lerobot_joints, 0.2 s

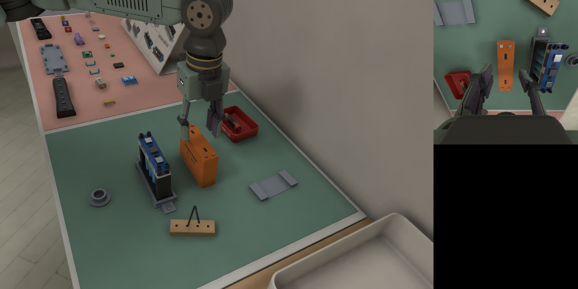R joints -50 104 87 96 76 92 -137, 750 6 118, 0 0 -100, -100 -1 0, 53. Torso joints 599. Base. Camera 499 -463 551, 40 63 -66, 88 -47 9
{"j1.pos": -49.8, "j2.pos": 104.0, "j3.pos": 86.7, "j4.pos": 95.8, "j5.pos": 75.8, "j6.pos": 91.7, "j7.pos": -136.9, "grip.pos": 44, "t1.pos": 599.0, "forward.pos": 0.0, "left.pos": 0.0, "turn_left.pos": 0.0}

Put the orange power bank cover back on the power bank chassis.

{"j1.pos": -49.9, "j2.pos": 102.9, "j3.pos": 87.9, "j4.pos": 96.4, "j5.pos": 76.9, "j6.pos": 90.5, "j7.pos": -137.2, "grip.pos": 44, "t1.pos": 599.0, "forward.pos": -0.2, "left.pos": 0.0, "turn_left.pos": 0.0}
